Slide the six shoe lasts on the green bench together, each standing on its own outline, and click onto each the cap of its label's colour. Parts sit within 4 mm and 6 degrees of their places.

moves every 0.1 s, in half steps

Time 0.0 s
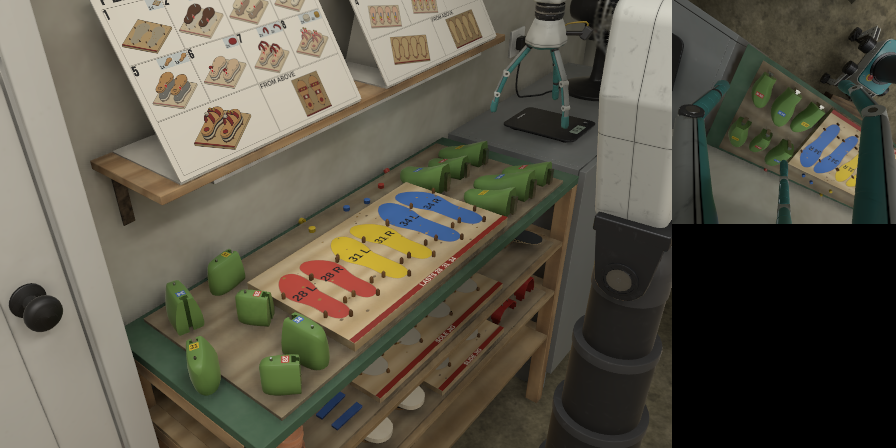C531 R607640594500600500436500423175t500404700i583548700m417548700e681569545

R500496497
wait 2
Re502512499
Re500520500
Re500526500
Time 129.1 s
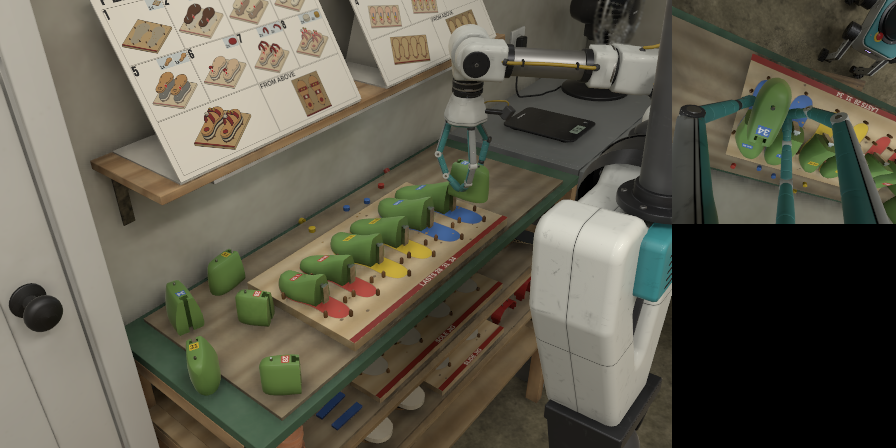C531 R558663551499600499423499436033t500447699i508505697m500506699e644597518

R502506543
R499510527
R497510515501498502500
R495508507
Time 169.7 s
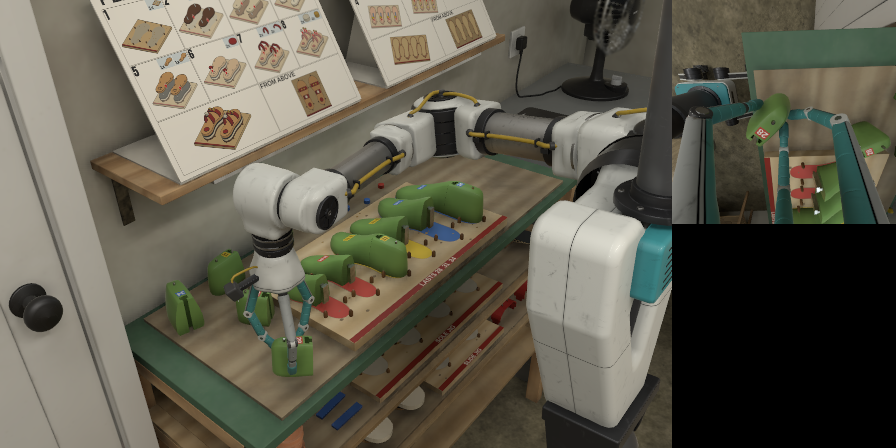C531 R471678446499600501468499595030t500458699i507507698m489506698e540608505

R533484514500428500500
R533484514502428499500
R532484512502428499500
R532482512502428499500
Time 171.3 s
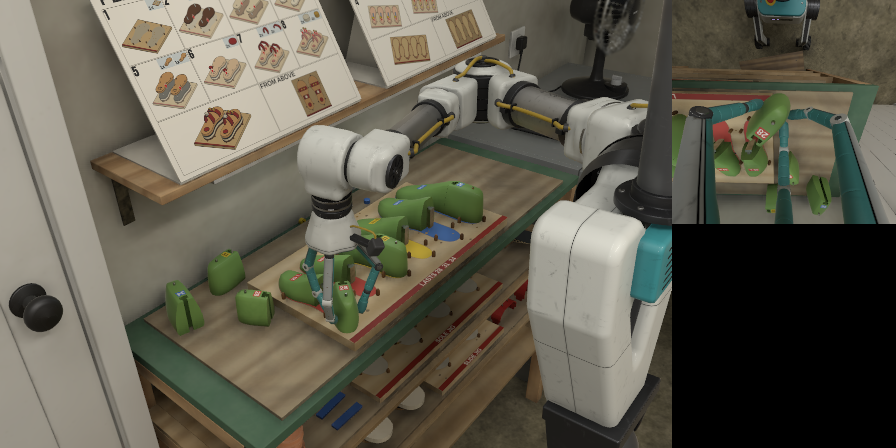C531 R492669456498600503407499462030t500458699i507507698m489506698e558598518

R533484511503426497500
R533484514503428497500
R532484512503428497500
R530488511503434497500
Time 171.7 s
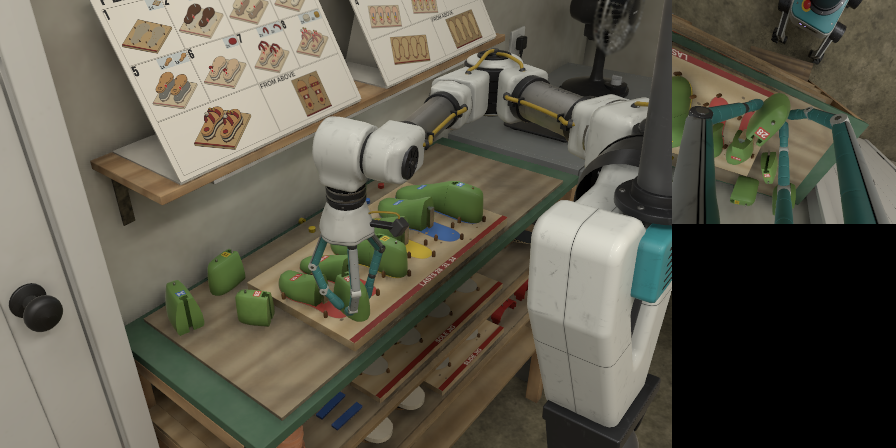C531 R497667459498600503430501429030t500458699i507507698m489506698e563596520

R526492509503442497500
R521498506502456499500
R514502504502470499500
R508504501
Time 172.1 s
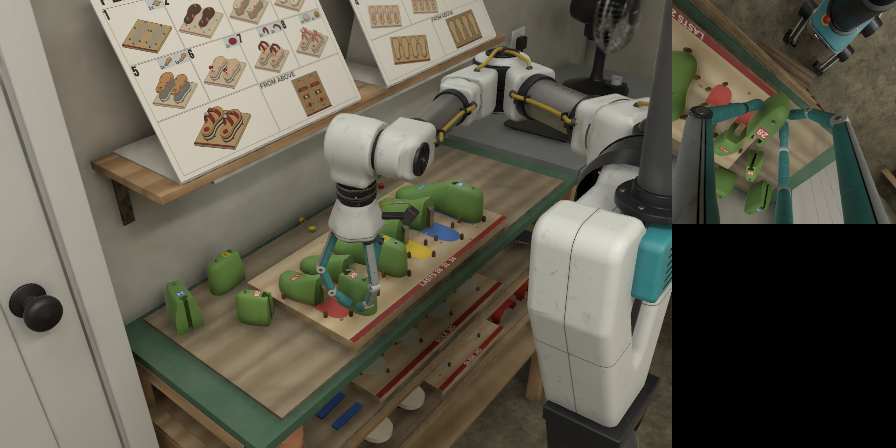C531 R500666460498600504448502415030t500458699i507507698m489506698e567596522

hold
R500500497
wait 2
Ri496484496m502488497
hold
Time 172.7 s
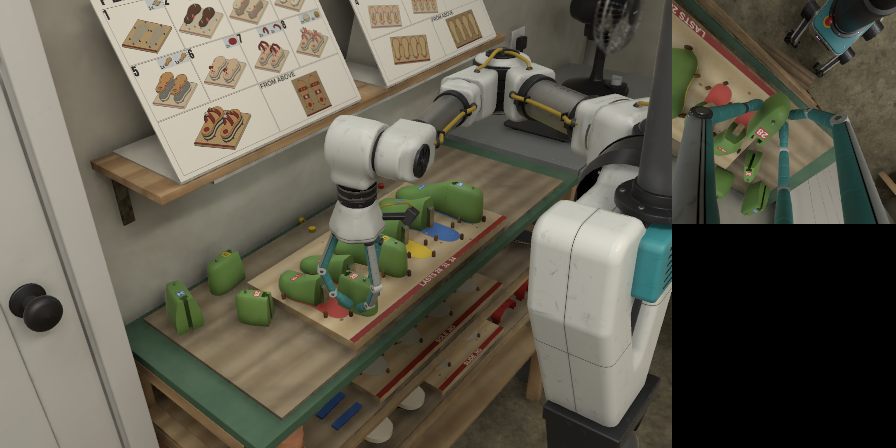C531 R500667461498600504450502413030t500458699i507506698m489506698e567596522

hold
R497498503
R493498511
R484498524501500502500
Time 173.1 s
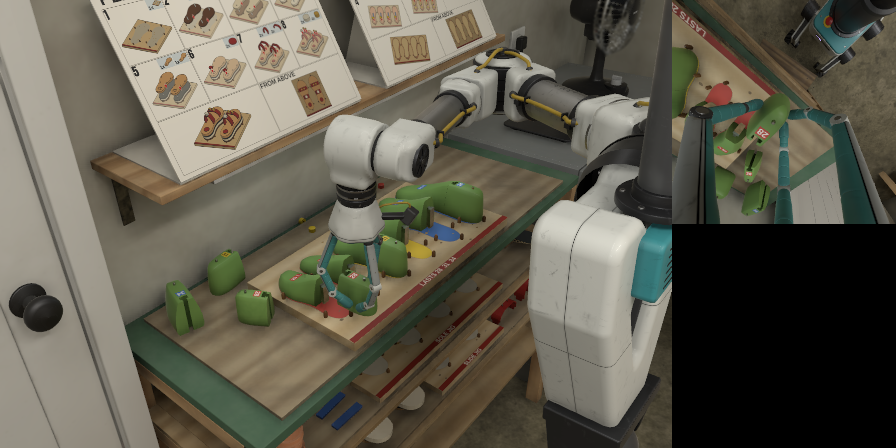C531 R500667461498600504450502413030t500458699i507506698m489506698e567596522

R477498538
R468498551
R461498559
R461500559501498502500e511496504
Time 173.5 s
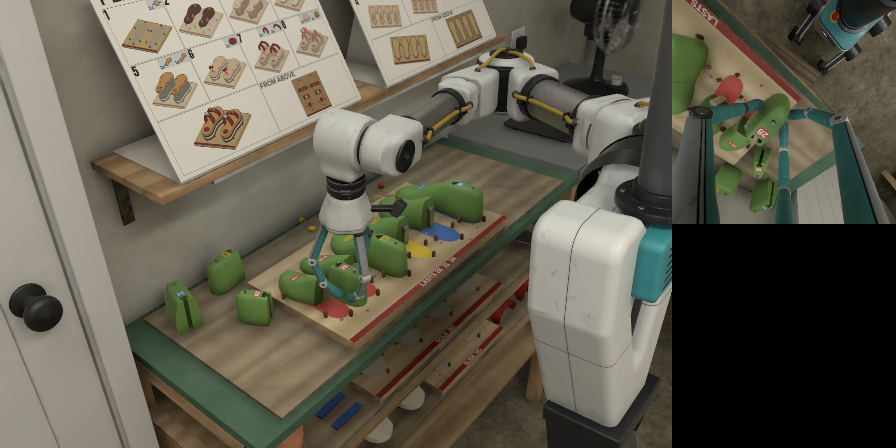C531 R495667469497600504450502413030t500458699i507506698m489506698e569597522

R464502554
R474506540
R481510527
R487512516
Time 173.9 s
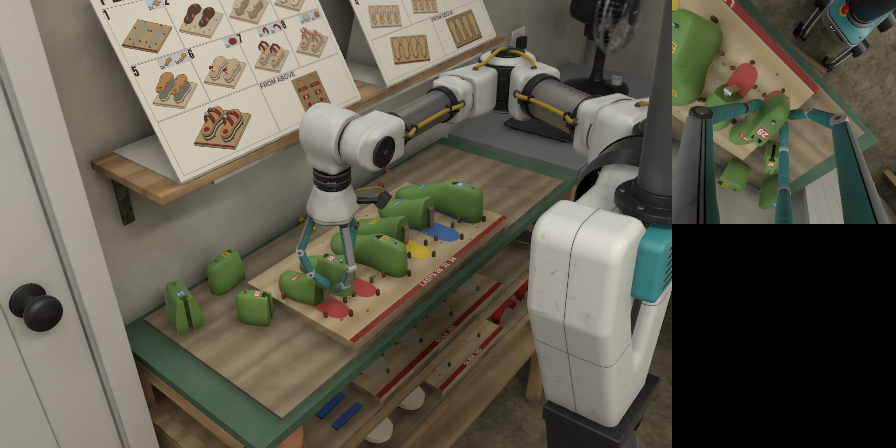C531 R490668476497600504451502413030t500458699i507506698m488506698e569597523

R491512508
R494510502
R497508500
R499508498
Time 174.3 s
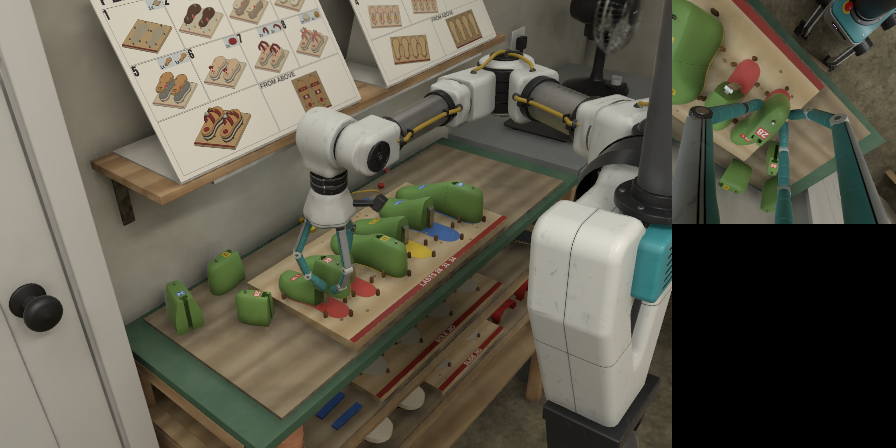C531 R489671478497600504451502413030t500458699i507506698m488506698e569598522

R500506497
R500504497
R500502497
hold
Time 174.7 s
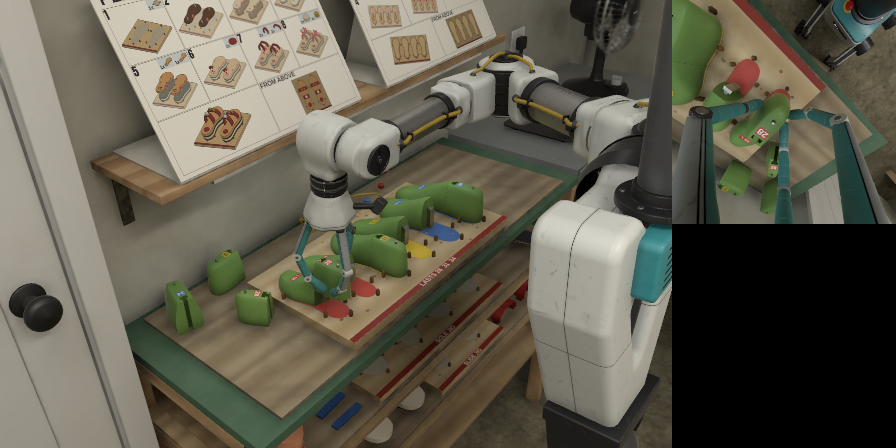C531 R489672478497600504451502413030t500458699i507506698m488506698e569598522

hold
hold
R500500497
R500504497
R500514497
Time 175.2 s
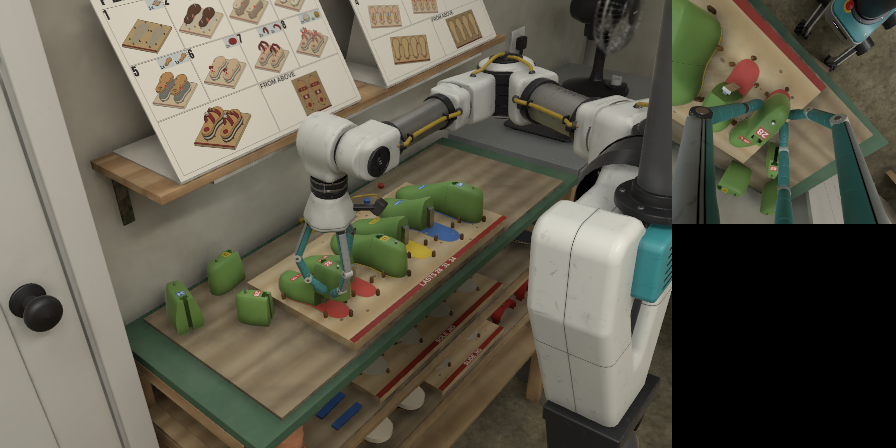C531 R489673478497600504451502413030t500458699i507506698m488506698e569599522

R500522497500502500500
R497530497500504500500
R496534498
R497534497501504502500
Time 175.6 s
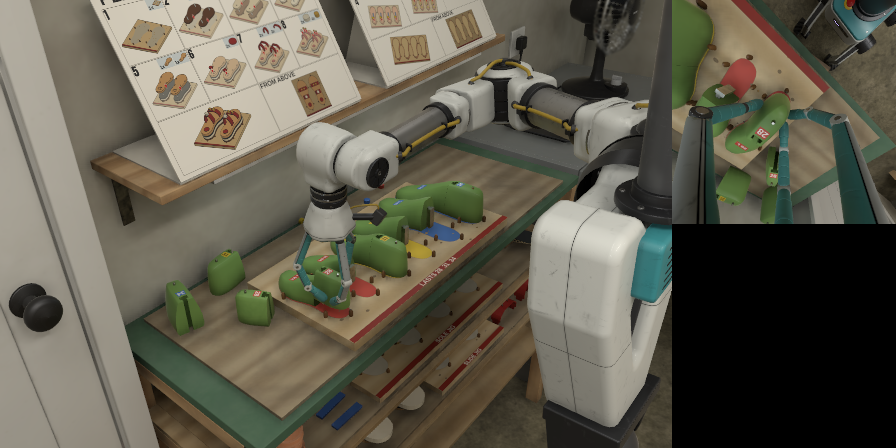C531 R488678478497600504449502414030t500458699i507506698m489506698e569601522

R497532497
R499522496
R500512497500502500500t500516497i495491497m503493498
R500506497t500506499i499496499m501497499
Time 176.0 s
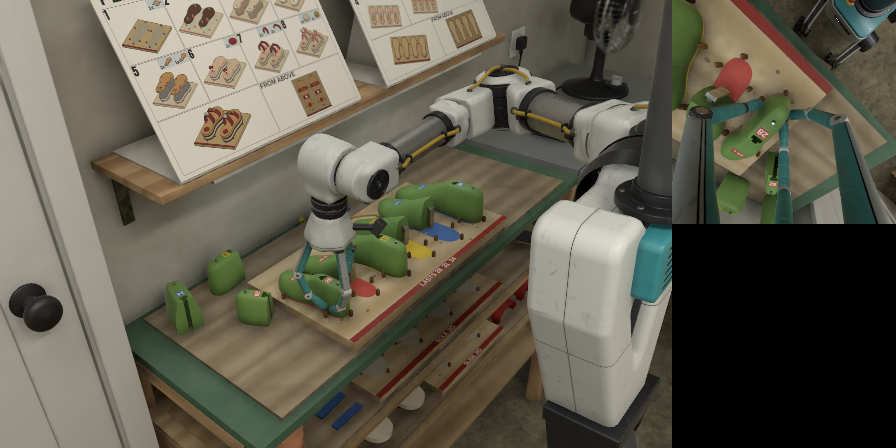C531 R488681478496600504448502414030t500458699i507507698m489506698e569604522

Rt500499500i501500500m499500500
R500500497t500498500i502500500m498500500
Rt500498500i502500500m498500500
Rt500498500i503501500m497501500
Rt500495500i508503500m492504500
